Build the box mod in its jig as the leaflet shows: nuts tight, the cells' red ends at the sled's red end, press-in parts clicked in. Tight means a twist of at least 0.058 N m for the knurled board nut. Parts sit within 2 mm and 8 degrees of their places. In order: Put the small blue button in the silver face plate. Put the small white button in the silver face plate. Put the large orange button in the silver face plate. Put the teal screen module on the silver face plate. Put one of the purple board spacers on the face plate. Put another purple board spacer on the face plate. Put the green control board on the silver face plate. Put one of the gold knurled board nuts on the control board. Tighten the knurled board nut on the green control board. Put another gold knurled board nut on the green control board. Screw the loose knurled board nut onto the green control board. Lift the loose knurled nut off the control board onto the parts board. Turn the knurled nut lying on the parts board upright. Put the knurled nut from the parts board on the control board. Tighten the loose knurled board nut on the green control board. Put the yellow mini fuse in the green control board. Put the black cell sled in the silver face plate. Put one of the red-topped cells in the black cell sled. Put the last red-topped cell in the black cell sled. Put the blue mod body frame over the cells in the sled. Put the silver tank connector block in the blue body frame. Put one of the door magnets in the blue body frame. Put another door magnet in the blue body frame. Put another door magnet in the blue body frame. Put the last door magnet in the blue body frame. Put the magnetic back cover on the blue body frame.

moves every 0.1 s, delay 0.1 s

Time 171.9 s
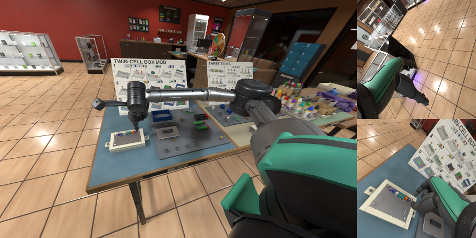C536 R462582348498600503465496594008t515530624i515563625m506544574r490540566l479539559e558533332 L365524246500600499595500470096t515512623i521394624m504394625r487393622l472396602e391525169 E460530

R543496535501502500500
R544497536
R545500535500501500500
R544500536500502500500
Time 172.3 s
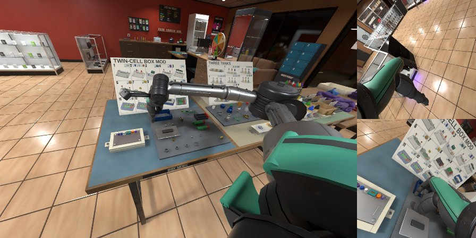C536 R478580362498600504467496594009t515530624i515564625m506544574r490540566l479539559e573532328 L366524246500600499595500470096t515512623i521394624m504394625r487393622l472396602e391525169 E460530

R544501537
R544503536501502500500
R545504536
R545504536
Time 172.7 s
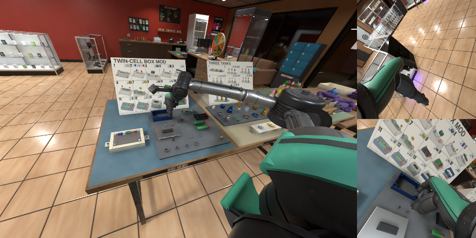C536 R498580379498600504470495595010t515530624i515564625m506544574r490540566l479539559e588535320 L366524246500600499595500470096t515512623i521394624m504394625r487393622l472396602e391525169 E460530

R545505536500502500500
R544506536
R540508533501502500500
R535509528
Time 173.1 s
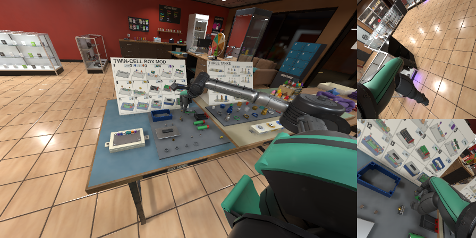C536 R514582393498600504471495596010t515529624i515564625m506544574r490540566l479539559e592535317 L365524246500600499595500470096t515512623i521394624m504394625r487393622l472396602e391525169 E460530

R528509522
R519508515501501500500
R510506508
R504503503500501500500
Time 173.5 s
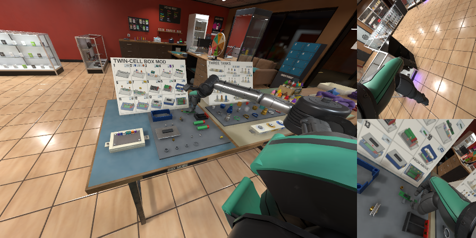C536 R527587403498600505473494596010t515529624i515564625m506544574r490540566l479539559e593536315 L366524246500600499595500470096t515512623i521394624m504394625r487393622l472396602e391525169 E460530

hold
hold
Ri500501500
hold
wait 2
